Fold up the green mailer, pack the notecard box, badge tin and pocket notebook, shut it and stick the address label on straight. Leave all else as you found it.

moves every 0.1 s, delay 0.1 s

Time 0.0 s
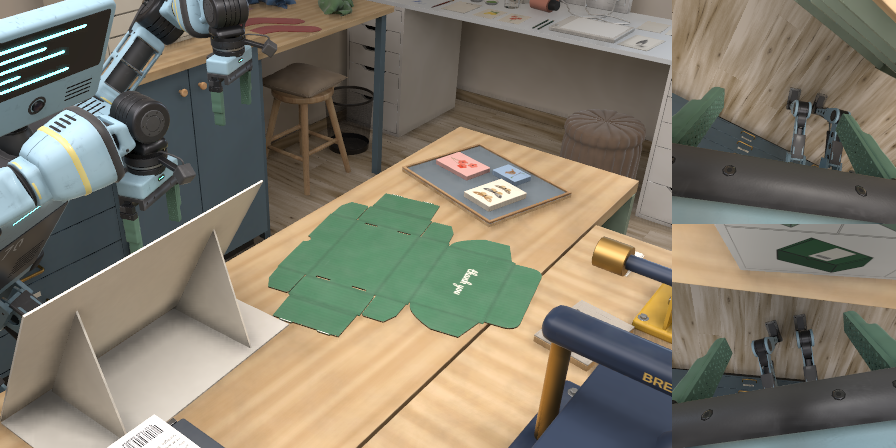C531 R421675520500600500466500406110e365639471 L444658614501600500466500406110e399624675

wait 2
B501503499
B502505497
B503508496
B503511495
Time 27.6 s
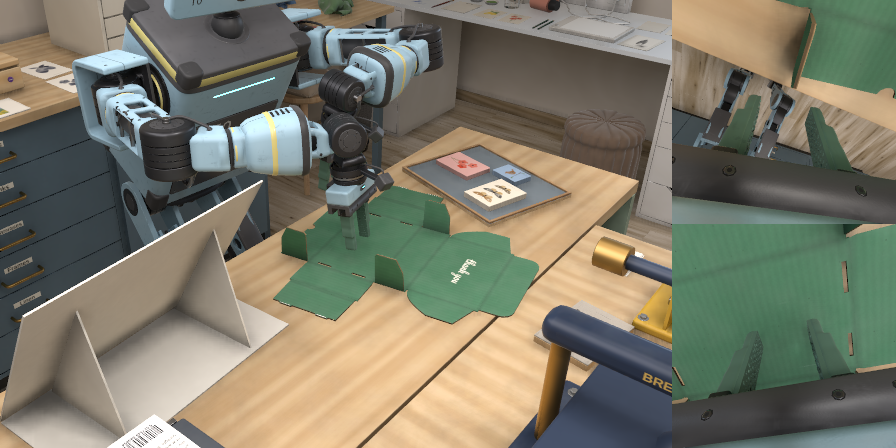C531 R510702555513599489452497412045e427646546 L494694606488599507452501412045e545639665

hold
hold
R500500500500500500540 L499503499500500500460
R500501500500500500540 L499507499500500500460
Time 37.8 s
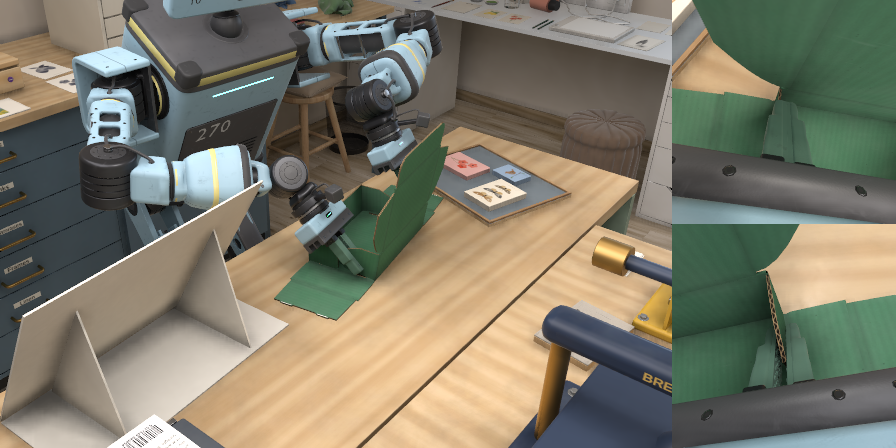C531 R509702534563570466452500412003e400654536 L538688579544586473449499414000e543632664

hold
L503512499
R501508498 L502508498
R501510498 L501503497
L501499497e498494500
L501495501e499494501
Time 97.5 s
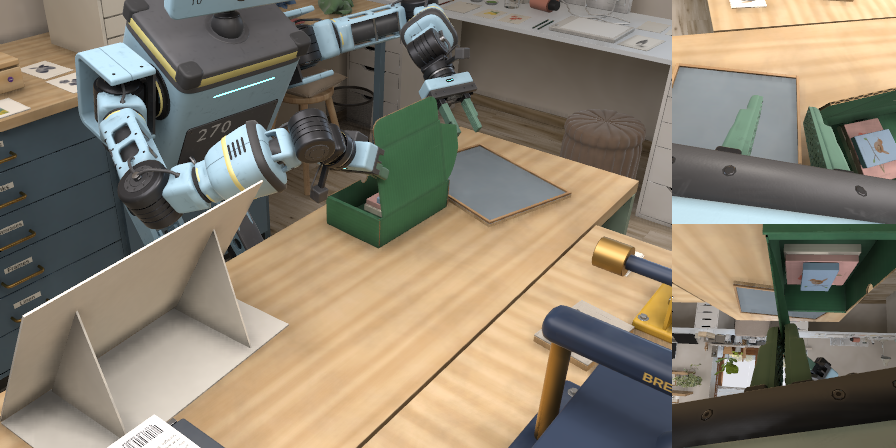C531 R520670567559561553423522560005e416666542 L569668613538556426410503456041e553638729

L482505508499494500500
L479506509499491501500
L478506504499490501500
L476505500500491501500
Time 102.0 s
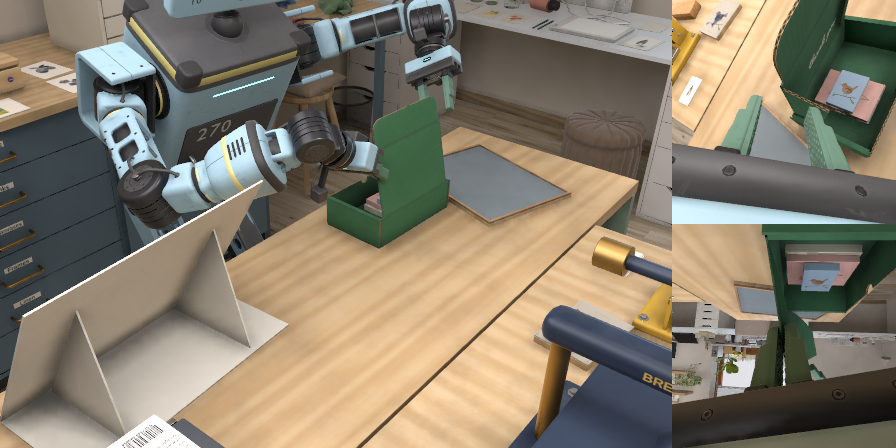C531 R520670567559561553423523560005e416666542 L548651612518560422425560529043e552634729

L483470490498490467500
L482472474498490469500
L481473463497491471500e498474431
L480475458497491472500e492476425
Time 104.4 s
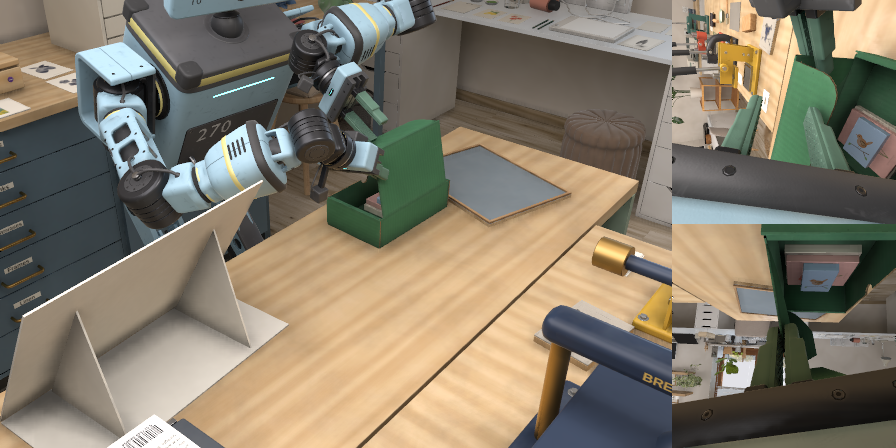C531 R520670567559561553423522560005e416666542 L518652579559557443459582539042e538617665

L506509496511500512500
L506509496510500511500
L505508497510500511500
L505508497510500510500
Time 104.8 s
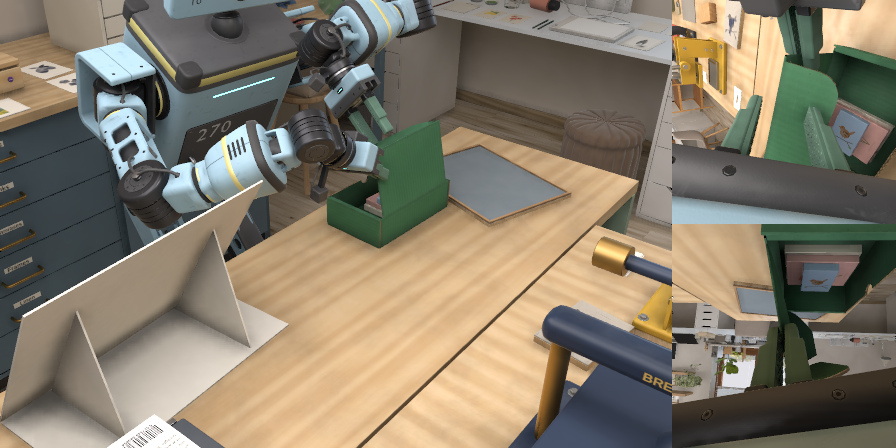C531 R520670567559561553423522560005e416666542 L519655577550572452448569550042e539620664

L505507497510500510500
L504506497508500508500
L503504499504500505500
hold
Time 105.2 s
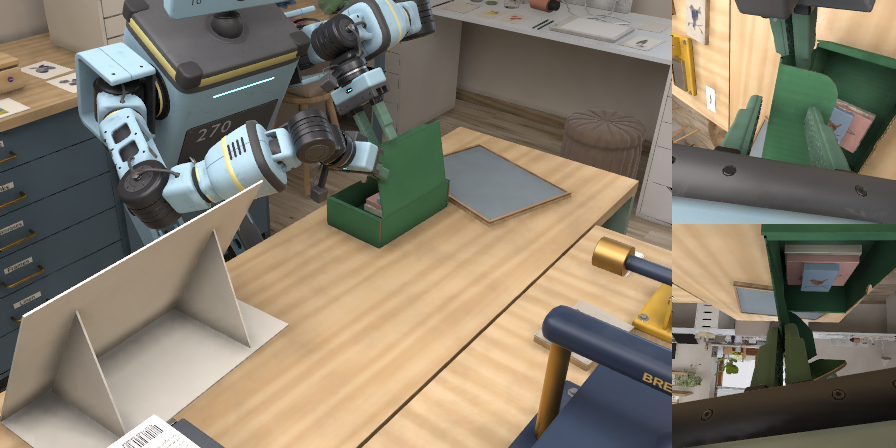C531 R520670567559561553423522560005e416666542 L520657576541582460441557557043e538621663

hold
R500501500500500500537
hold
hold
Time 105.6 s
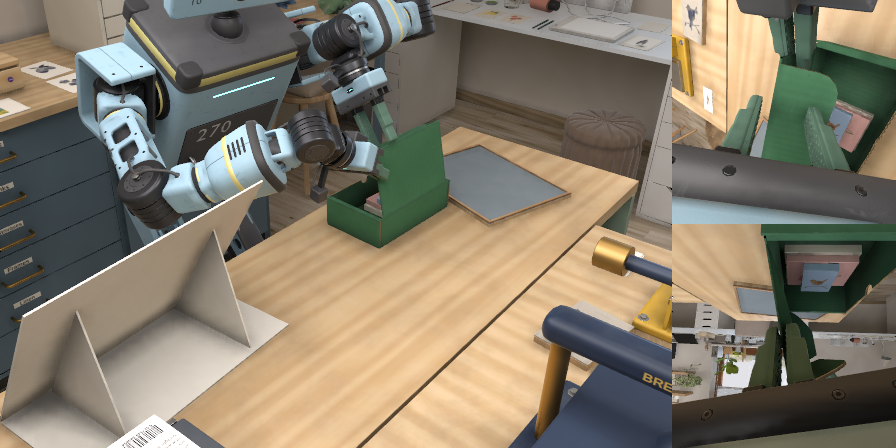C531 R519670567559561553423522560022e416666542 L520657576541582460441557557042e539621663

hold
hold
hold
R500499499500501500500
R495498495502510503500
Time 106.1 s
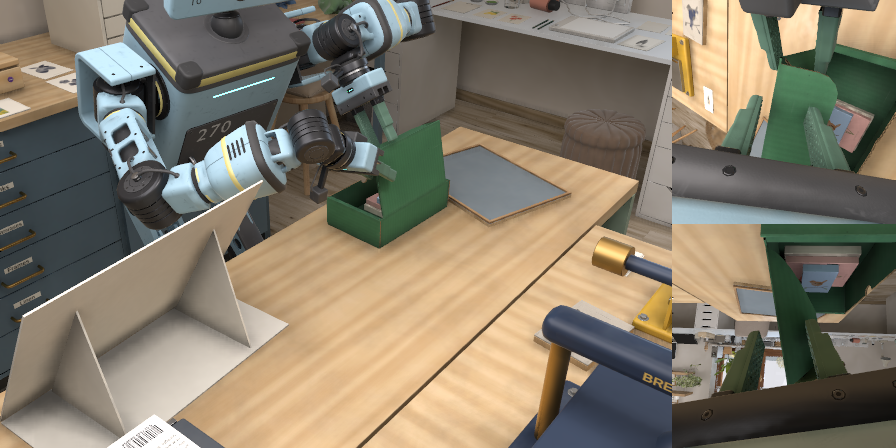C531 R519670567559561553423522560042e416666542 L520656576541582460441557557042e539621663

R489497490504522507500
R486497487505528509500 L501502500
R488499486506528509500
R493506483505524508500
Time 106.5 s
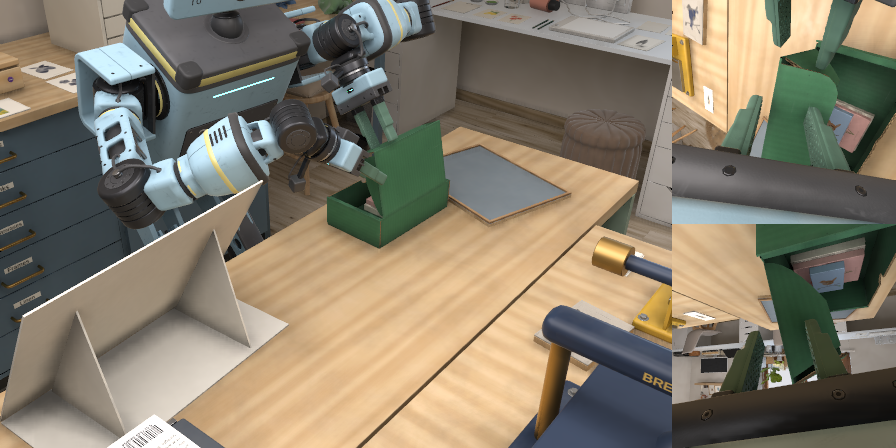C531 R514669562568565534448510585042e407663538 L520656576541582460441557557042e539621663

R499515479504520506500
R508527476503515504500
R515537474503511504500
R519540473502509503500 L499505501504500504500
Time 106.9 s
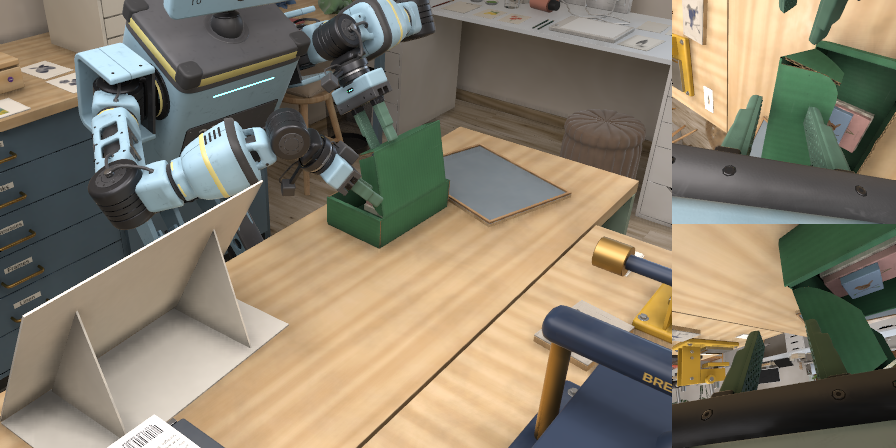C531 R518682551569570520471501596042e406665538 L520657576541582461440557557042e539621663

R518540476501508503500 L496509503508499509500
R514536492501505502500 L495511504510499511500e497502494
R509529509 L493513504510499511500e497504493
R504517513500501500500 L487520511507499507500e502508498
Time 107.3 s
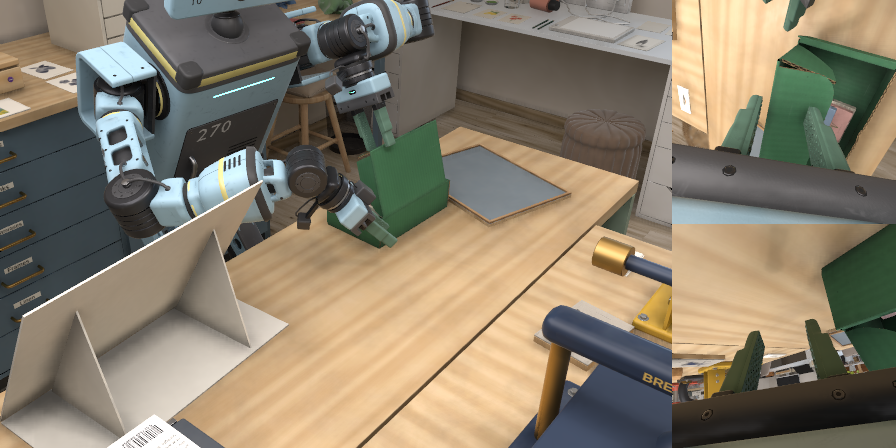C531 R523696550568571517476500597042e410671540 L518661578529592473432539562043e537623660

L481529518e507511503
L482531517
L488528512
L493526508
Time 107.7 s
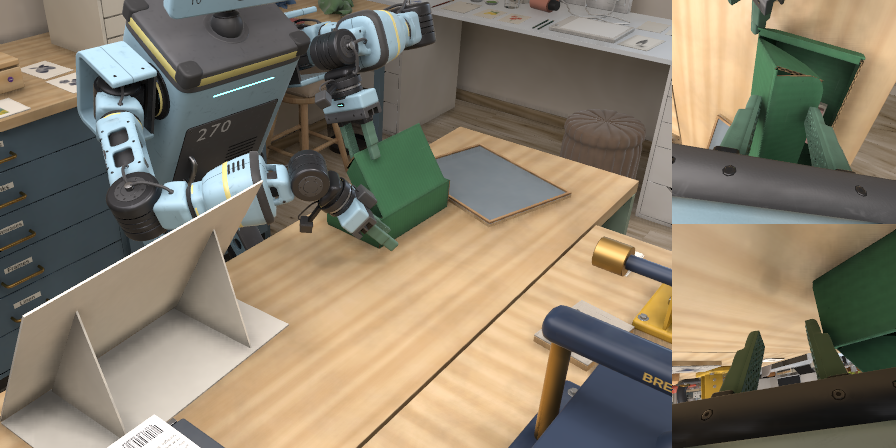C531 R523696551569571516477500597042e410672541 L511671584528592474432538563044e540627661

L496523506499500500500
L496522505498500498500
L497522504497500497500
L498521503497500497500
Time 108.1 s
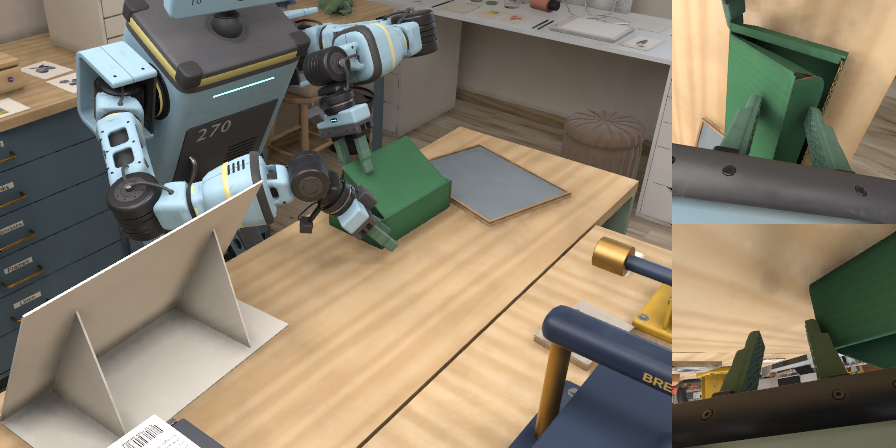C531 R523696550569571516477500597041e410672541 L509679586531591471433542561044e541631661

L499519502498500498500
L498514503505500505500e501506499
L497507504512500513500e501506499
L497505504515500516500e500508497
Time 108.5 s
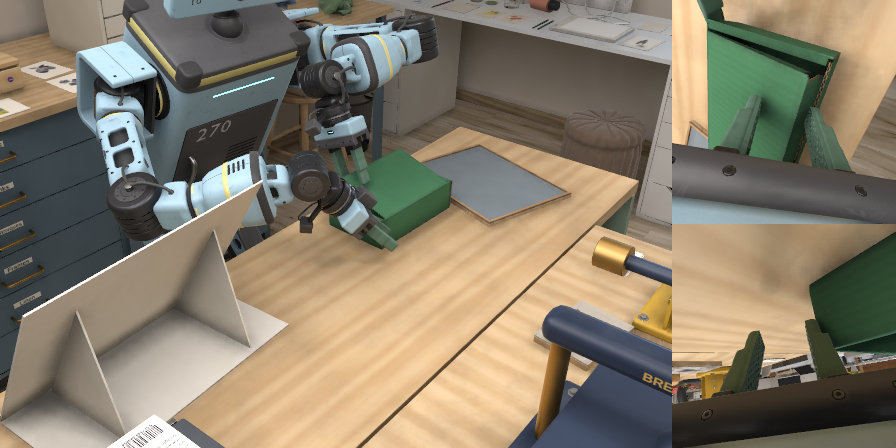C531 R523696550569571516477500597042e410672541 L507684588522595480430530564043e542633660

L497507504515500516500e499510495
L497508503514500516500
L498509502513500515500
R500501500 L499512502509500510500
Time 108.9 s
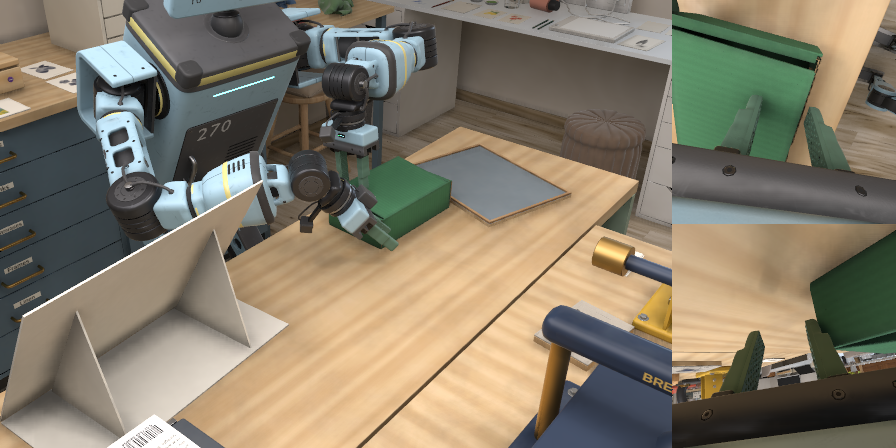C531 R523696550568571516477500597042e410671541 L506688589501600499426501568043e541638658

L499512501505500504500
L500509501
hold
hold
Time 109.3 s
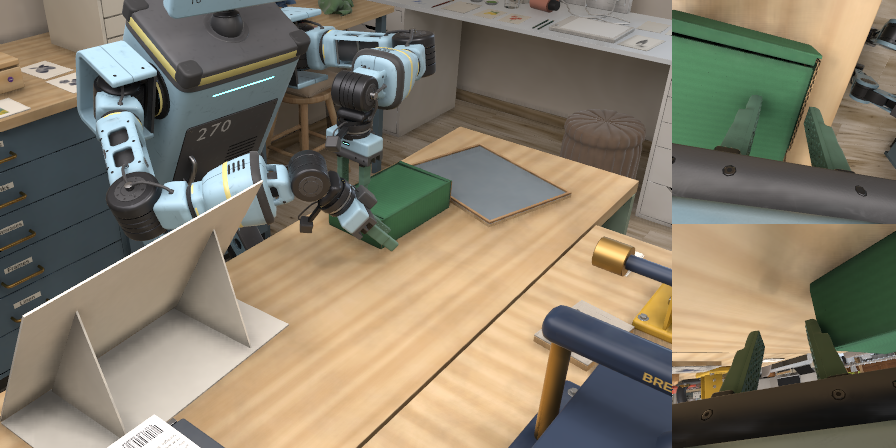C531 R523696551569571516477500597042e410671541 L506689589500600501426499568043e541640657

hold
hold
R495482492 L497485504
R489463485 L498466509501500502500
R483454484497500500500e495487495 L512462514498498502500e509481519
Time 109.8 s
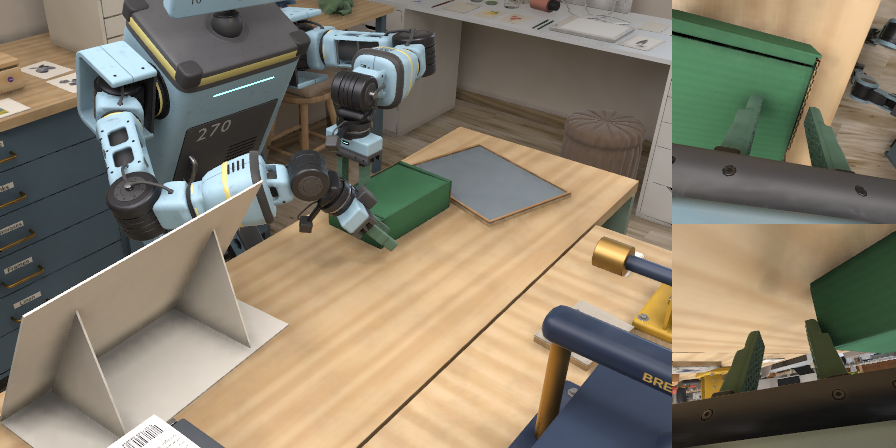C531 R522691548569571516477500597042e408668539 L506685590499600501426499568043e541637658

R478458488494500501500e487476492 L529474519497496503500
R474462491491500502500e480468490 L541483522496495503500
R470462494488499503500 L545486523495495503500
R467465496486499504500 L546487523495495503500
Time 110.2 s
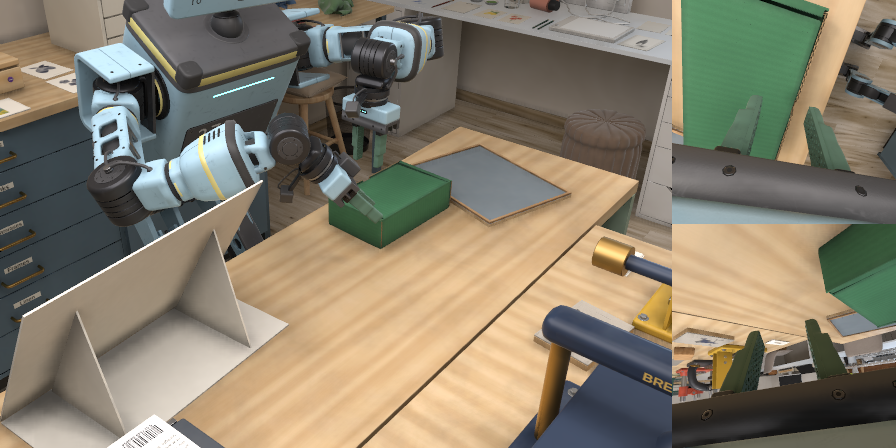C531 R510672543567574507476512596042e401657536 L521674599495600494422499563043e549635673

R467463496485500503500 L547488523495495503500
R467463496486500503500 L547488523495494503500
R467464496486499504500 L547488523495494503500e509501536
R467464496486499504500 L546488523495495504500e507501535
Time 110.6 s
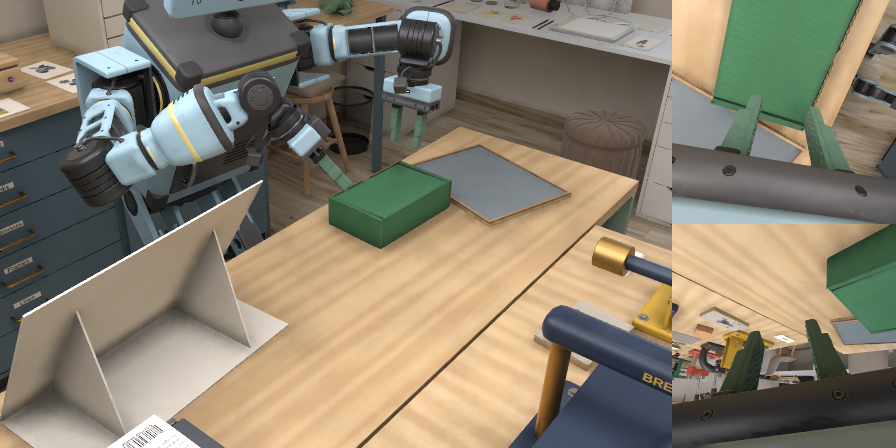C531 R498657541564577493476529593042e393647535 L539669608491599487418500557043e554636690

R467464496486500504500 L546488523495495503500e505502531
R467462496486500503500 L546488523495494503500e504503527
R467464496486499504500e489487501 L543490521496495503500e502502522
R467463495486499504500e483481503 L527493513497497502500
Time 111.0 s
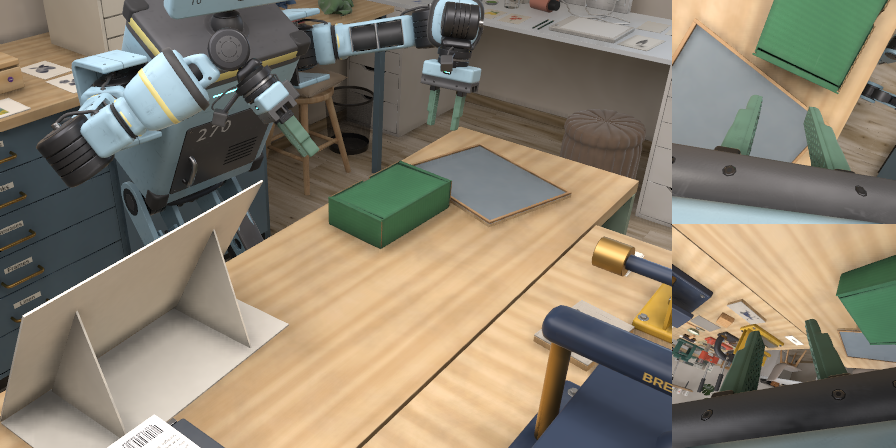C531 R481639540560576475473549583042e386638535 L560663619487597478413500550043e556637702

R468467495487500504500
R466462495486500503500 L500498500
R469466497487499503500
R481479498492500502500
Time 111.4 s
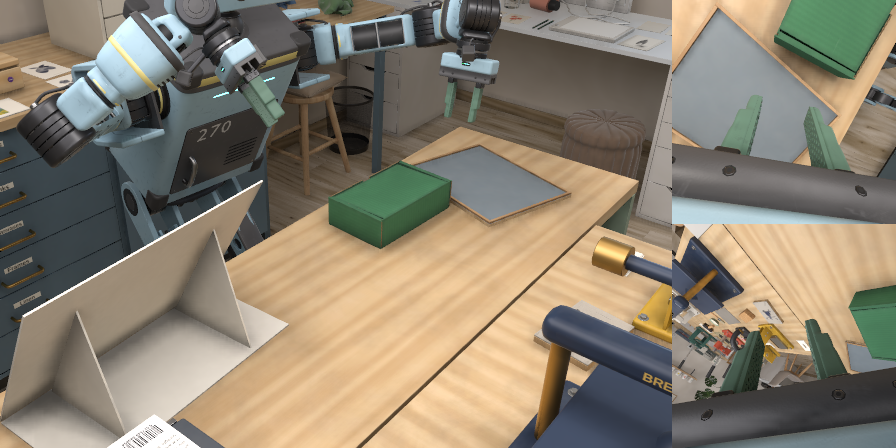C531 R469626538557573462470562573042e379630537 L563662620487596477413500549043e556638703

R494493499
R500500499500500501500
hold
hold
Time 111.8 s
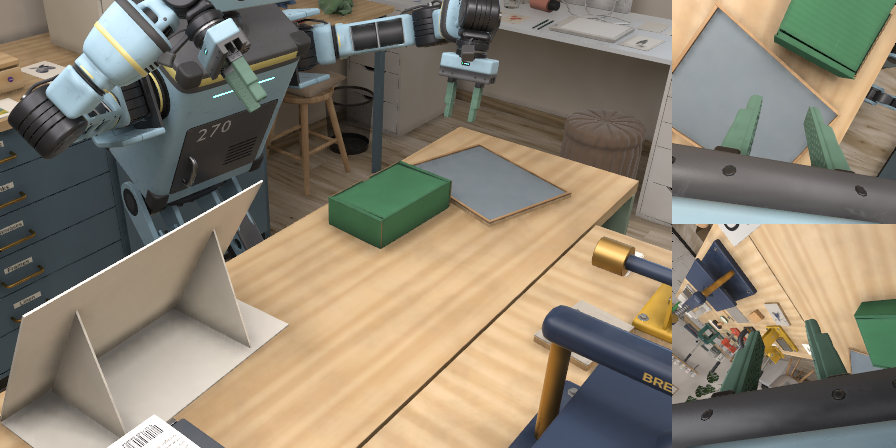C531 R466622537556572459468564570042e378629537 L563663620487596477413500549043e556638703

hold
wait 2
R501500501
hold
hold
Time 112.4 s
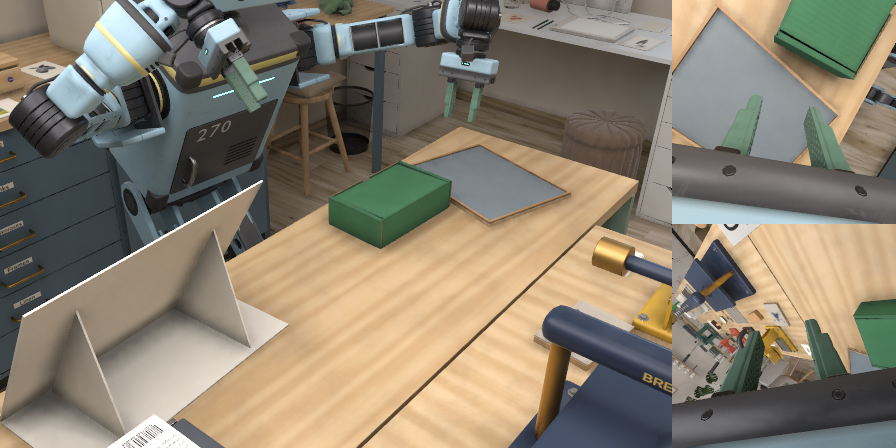C531 R466622538556572459468564570042e379629537 L563662620487596477413500549043e556638703

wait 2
B500498501
B500496502
B500494502
B500492503
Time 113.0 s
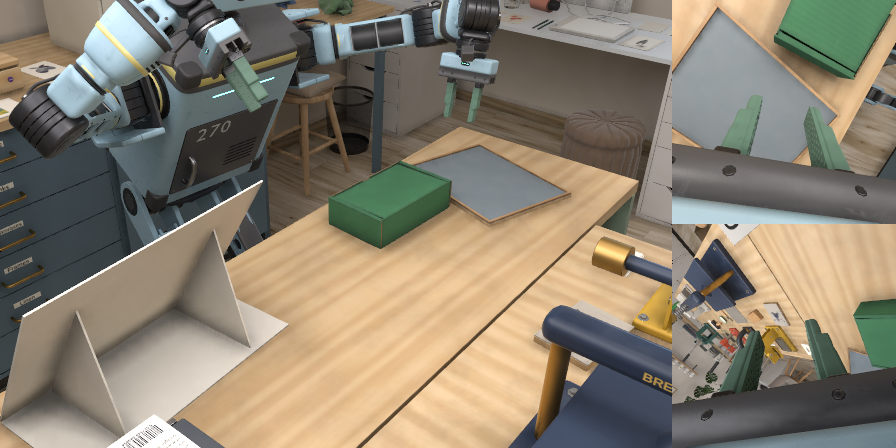C531 R466622537556572459468564570042e378629536 L562663620487596477413500549043e555638703

B500490504
B500488505
B500486505
B500485506
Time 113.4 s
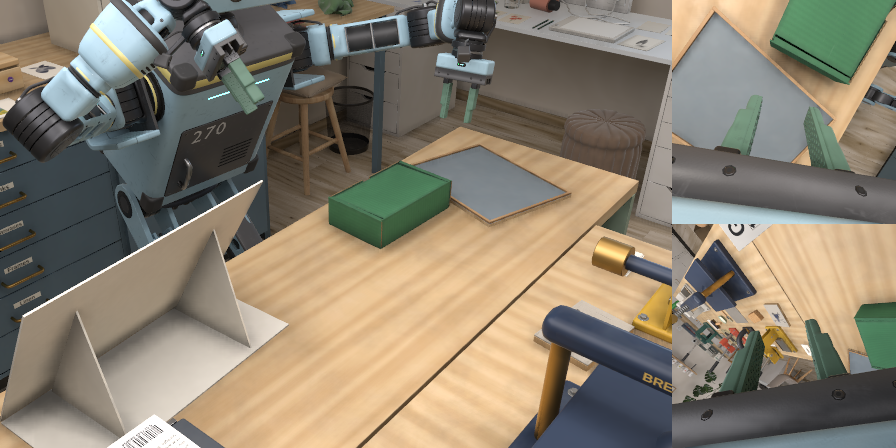C531 R464622534556572460467564569042e376629532 L559663619487596477412500547043e551638701

B500483507
B501481508
B501479509
B500477509
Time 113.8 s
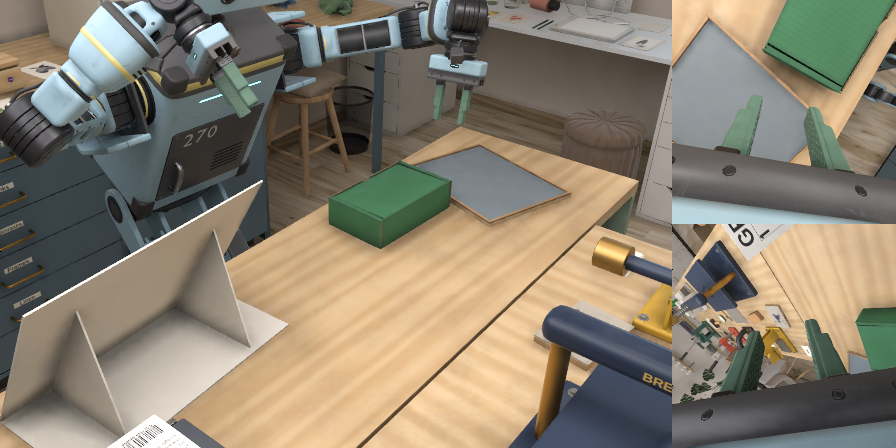C531 R462622530557572461466564569042e374629526 L556662617488596477411500546043e545638698

B500476509
R499500500 B500474510
B501473511
B501471512
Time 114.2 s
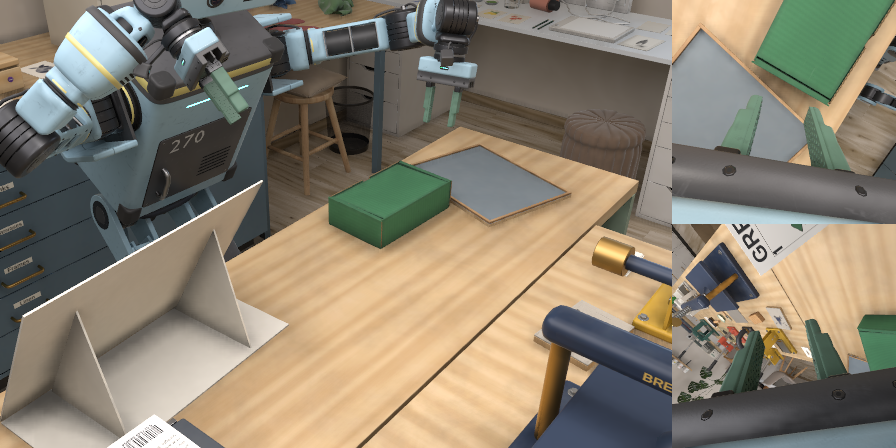C531 R459622524558572463464564568042e371629516 L550662613488596476410500543043e536638694

B500470512
B500468513
B501467513
B501466514
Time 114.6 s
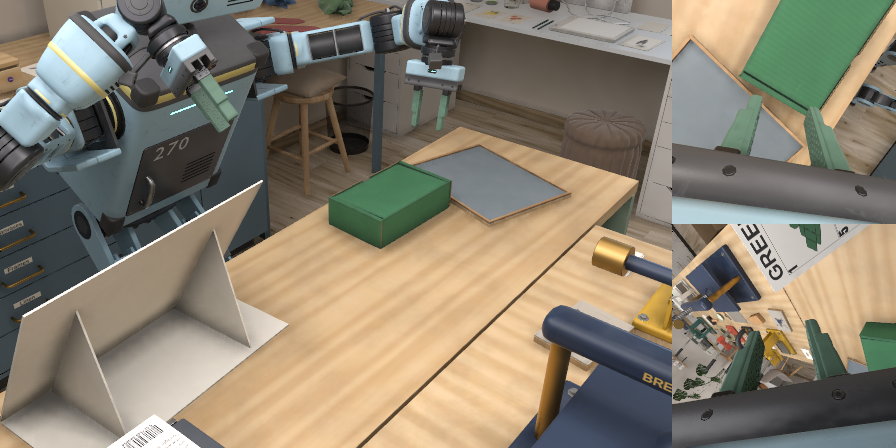C531 R455622516560572465461564566042e368629505 L542662609489596476408500540043e526638689

B501465514
B500464515
B500463515
B501462515
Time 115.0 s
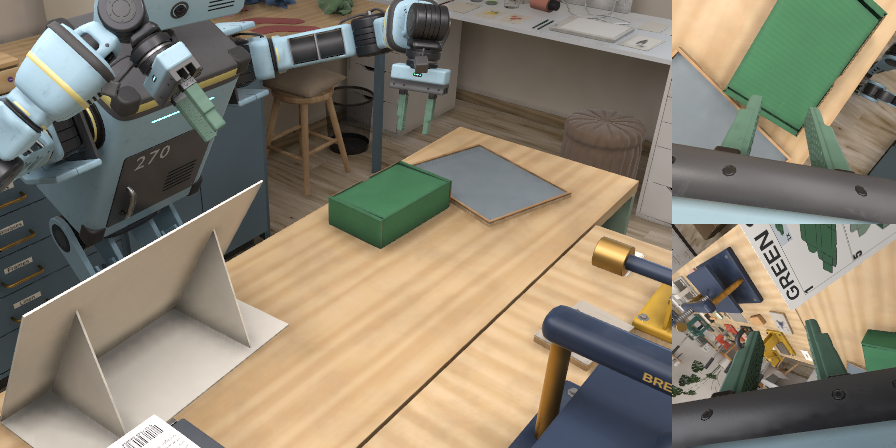C531 R451622506561572468458564564042e364629492 L534663602491596475406500535043e514638683

B501461515
B501460516
B501460516
B501460516
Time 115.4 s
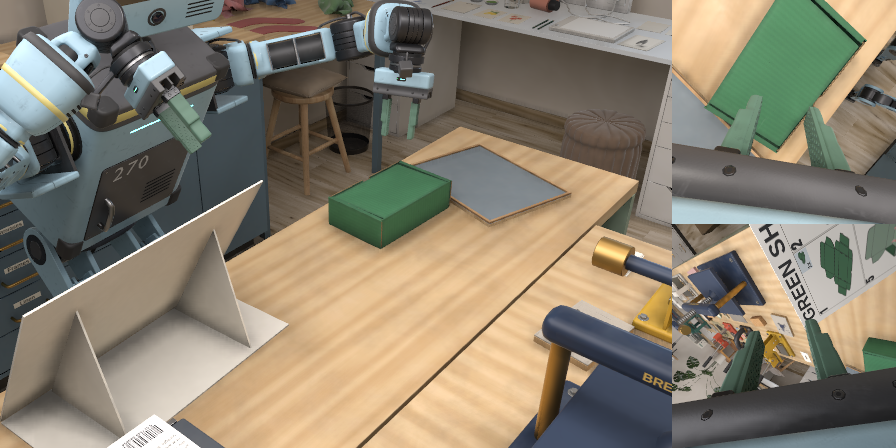C531 R447622495563572471455564562042e361629477 L525663595492596475405500531043e502638675

B501460517
B501459517
B501459517
B501458516
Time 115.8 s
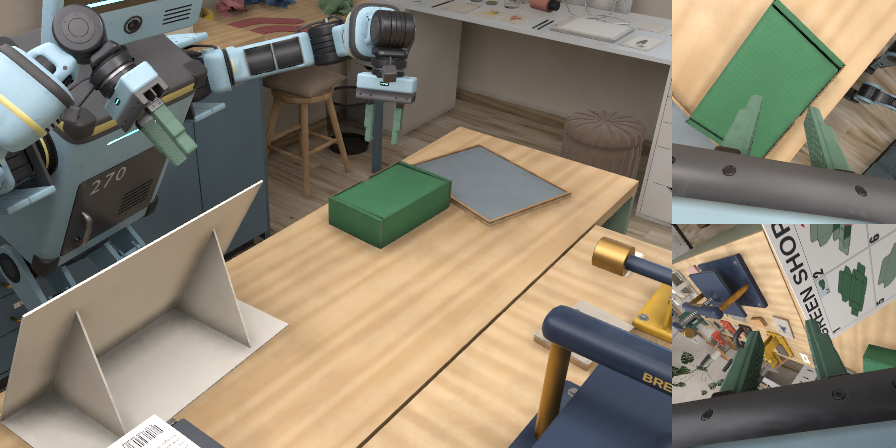C531 R444622484564572474452564560042e359629462 L517663588493596475403500526043e490638667

B501458516
B500459517
B500459517
B501460516
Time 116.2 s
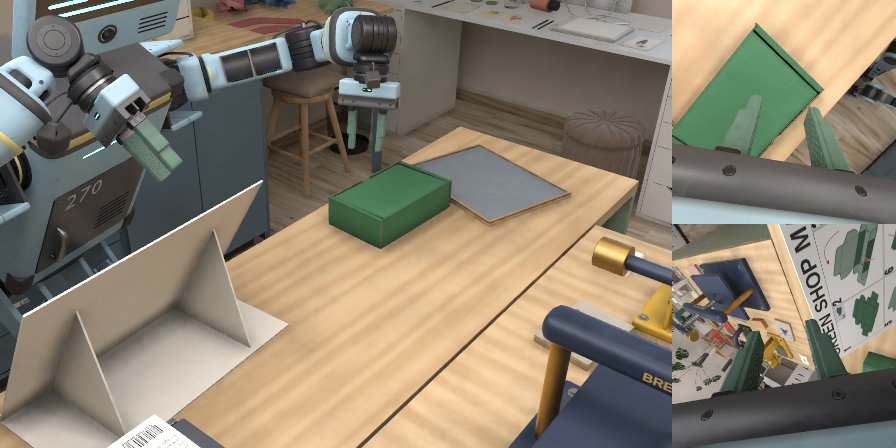C531 R441622474565572477450564558042e357629447 L510663581494596474402500522043e478638658

B501460516
B501460516
B501460516
B501462515
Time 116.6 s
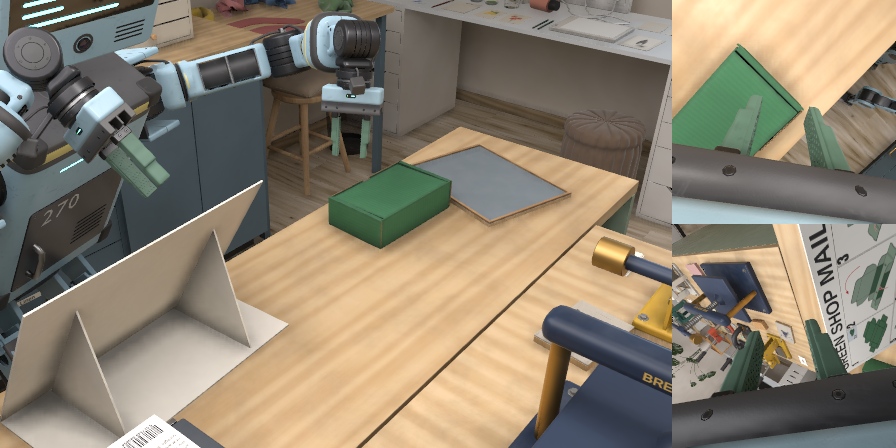C531 R439622463566572480447564555042e356629432 L502663574495596474401500517043e467638648

B501463515
B501463515
B500464515
B500465514
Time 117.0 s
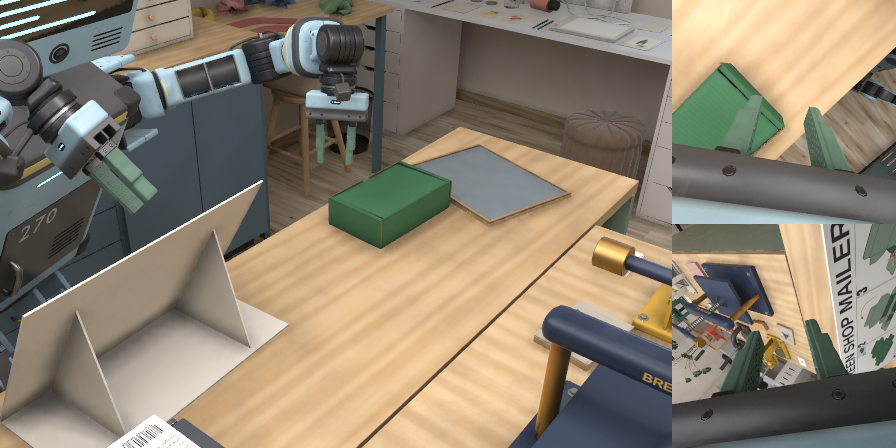C531 R437622453567572483444564553042e356629418 L495663566497596474401500512043e457638639

B501466513
B501467513
B501469513
B500470512
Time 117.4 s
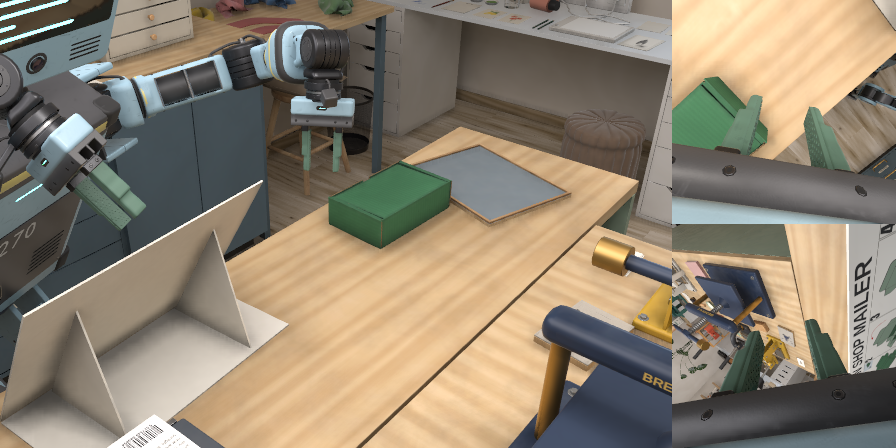C531 R436622442568572486442564550042e356629405 L489663558498596474400500508043e448638630

B500472511
B500473511
B501475511
B501476510
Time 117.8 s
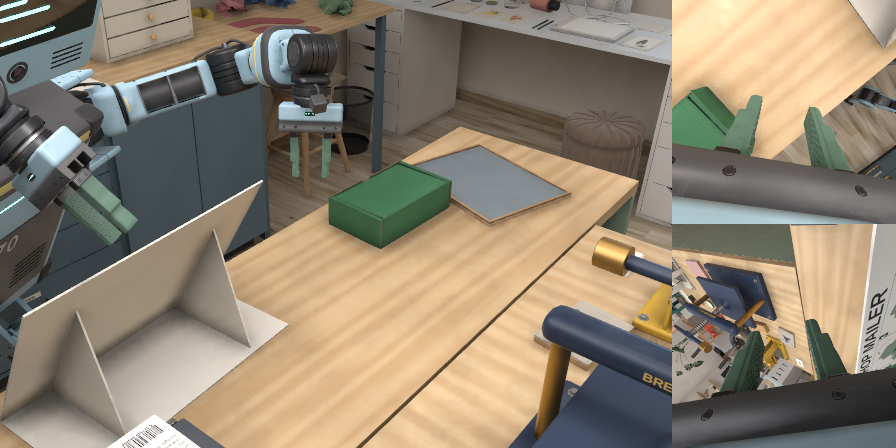C531 R435622435568572488441564549042e357629395 L485662553499596474400500505043e441638623

B500478509
B500479508
B500481507
B500483507
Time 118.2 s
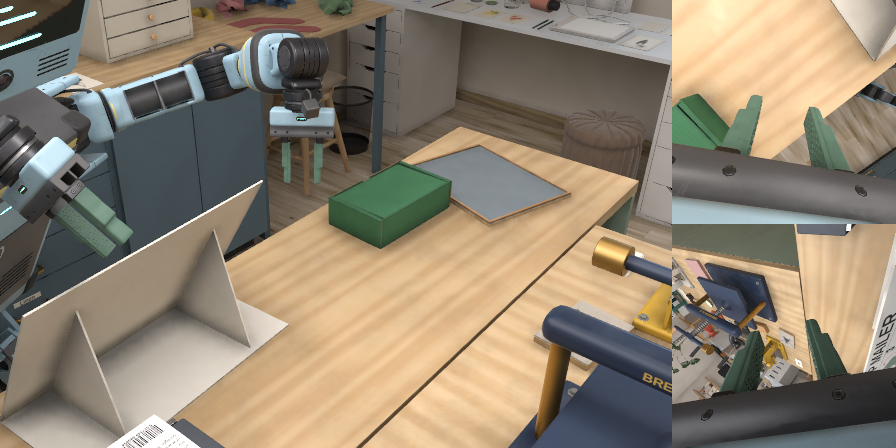C531 R435622429568572490439564547042e358629387 L481662548499596474400500502043e436638617

B500485506
B500487505
B500489504
B500491504
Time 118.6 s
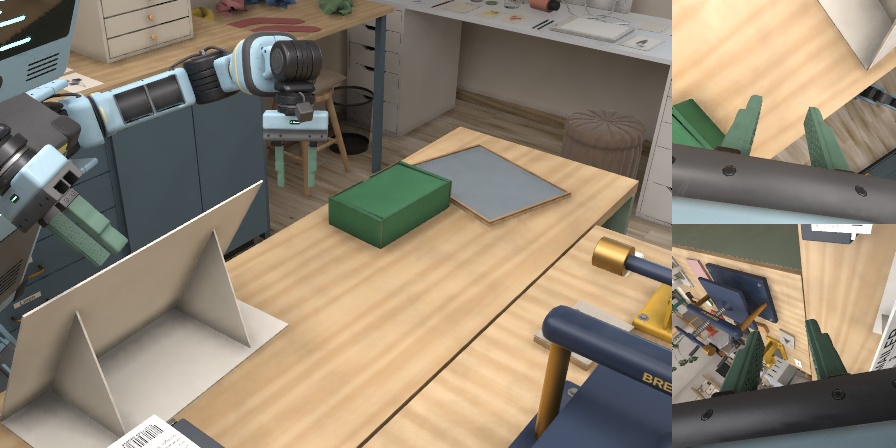C531 R435622425569572491438564546042e358629382 L479662544500596474400500500043e433638613

B500493503
B500495502
hold
B500499501
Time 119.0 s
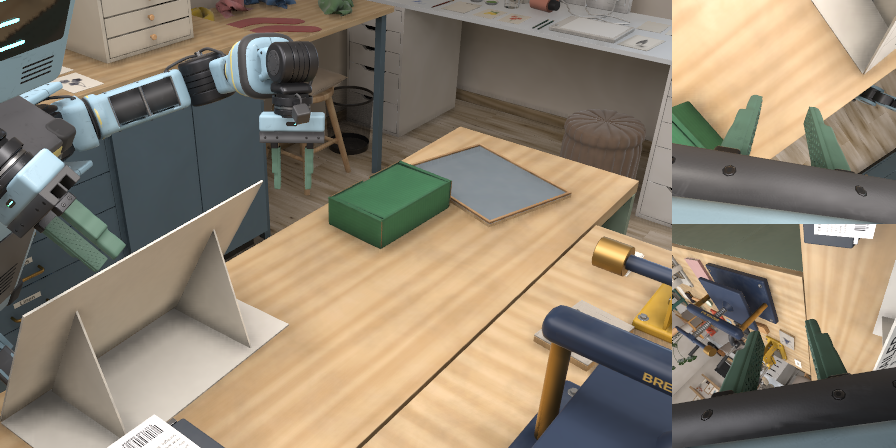C531 R435622423569572492438564546042e359629380 L478662543500596474400500500043e432638612

hold
hold
hold
R507516490509501510540
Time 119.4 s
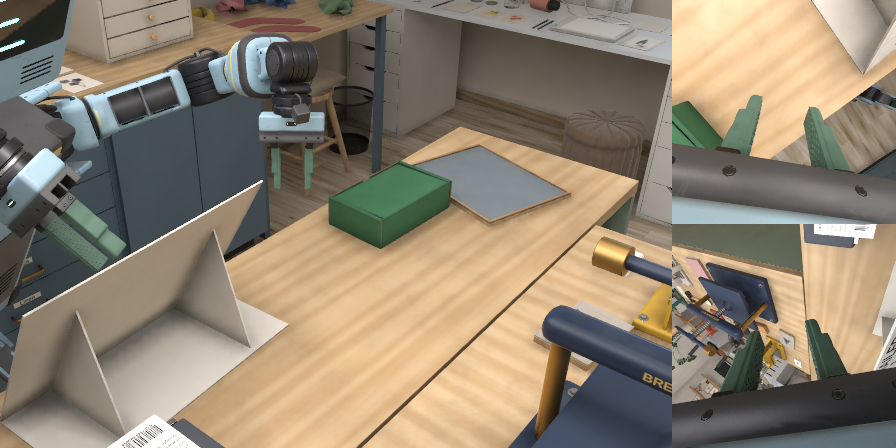C531 R435622423569572492438564545042e359629380 L478663543500596474400500500043e432638612

R513532480519502521540
R515541477523502526540
R512542481521502524529
R506544488514502516500
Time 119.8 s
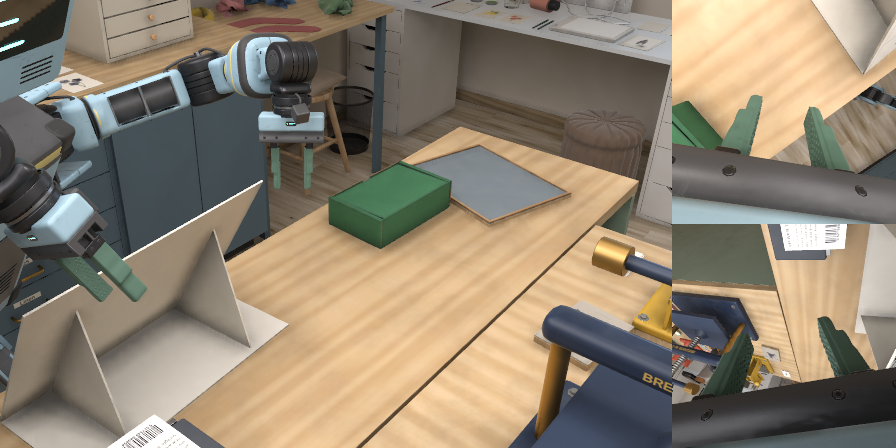C531 R440636416545589511425530559079e363636381 L478663543500596474400500500043e432638612

R501546494507501508500
R497549500
R494552505
R493553507e481520490
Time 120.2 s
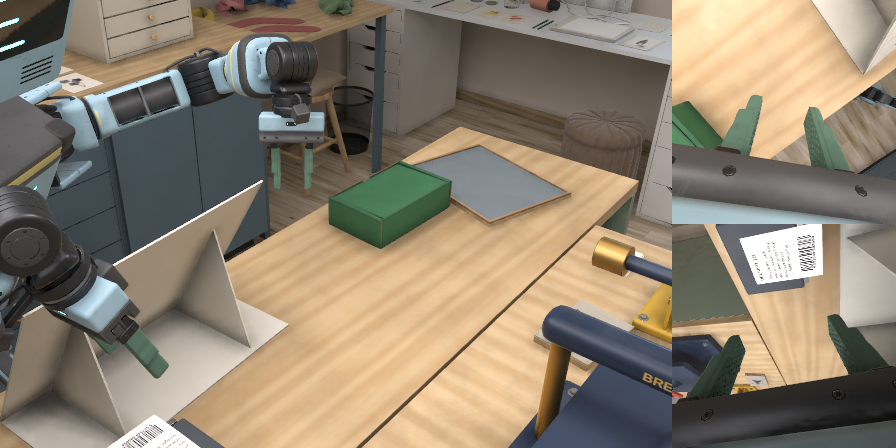C531 R440656414535592520424515563086e359646377 L478662543500596474400500500043e432638612

R493549506e483519492
R495530504e489513495
R498511501e495504498
Re500499500
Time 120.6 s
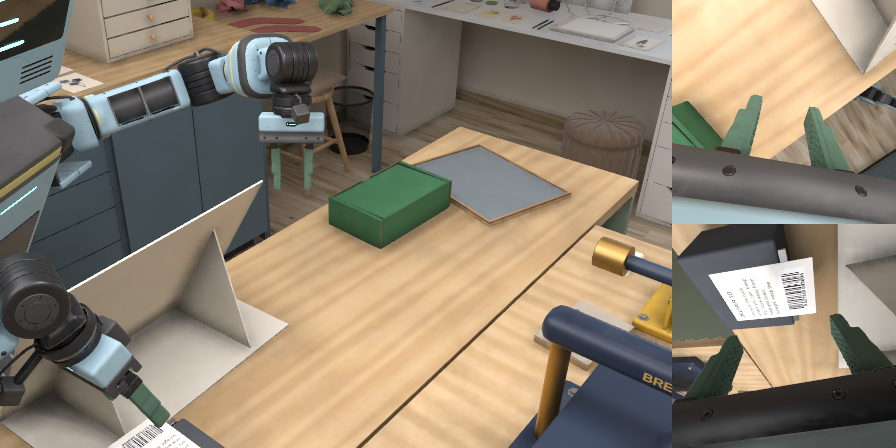C531 R437673416535592520424516563086e354651375 L478662543500596474400500500043e432638612

hold
hold
hold
hold
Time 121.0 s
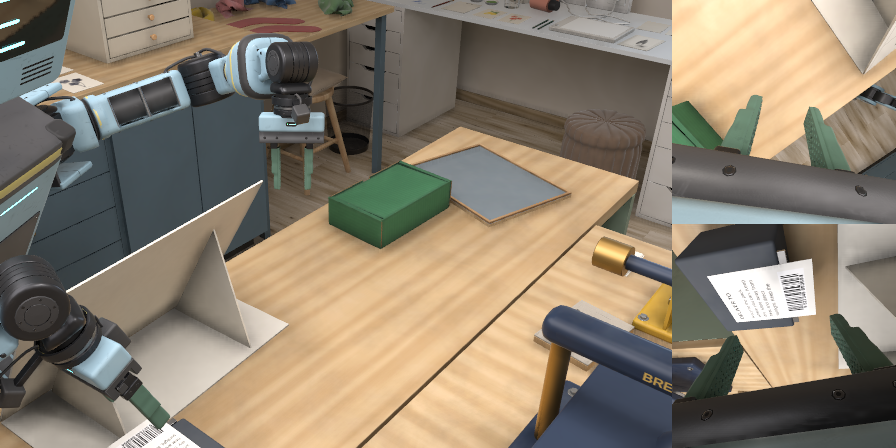C531 R437672416535592519424516563086e354651375 L478662543500596474400500500043e432638612

R503520499
R505539498
R504540497
R504526496
